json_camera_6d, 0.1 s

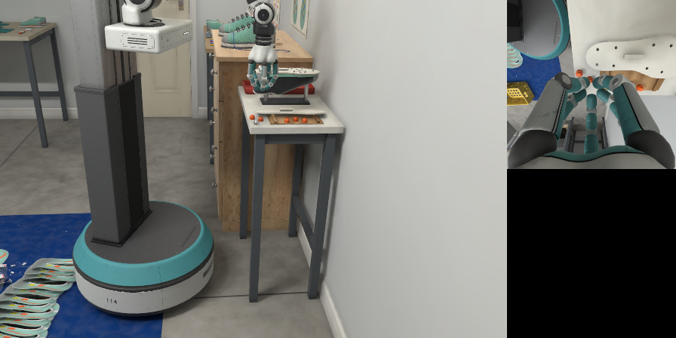R 31 -305 1654, -3 90 43, 68 33 -65, 18, tips 0 -18 146, 16 -5 146, 10 14 146, -10 13 146, -16 -5 146. Camera 1379, 3 -90 -43
{"arm": {"position": [0.031, -0.305, 1.654], "rotation": [0.728, -0.274, 0.628, 0.685, 0.331, -0.649], "gripper": 0.018, "thumb": [0.000, -0.018, 0.146], "index": [0.016, -0.005, 0.146], "middle": [0.010, 0.014, 0.146], "ring": [-0.010, 0.013, 0.146], "little": [-0.016, -0.005, 0.146]}}

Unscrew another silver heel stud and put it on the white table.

{"arm": {"position": [0.039, -0.345, 1.679], "rotation": [0.924, -0.140, 0.357, 0.382, 0.413, -0.827], "gripper": 0.020, "thumb": [0.000, -0.018, 0.147], "index": [0.017, -0.006, 0.147], "middle": [0.010, 0.015, 0.147], "ring": [-0.010, 0.014, 0.147], "little": [-0.017, -0.005, 0.147]}}
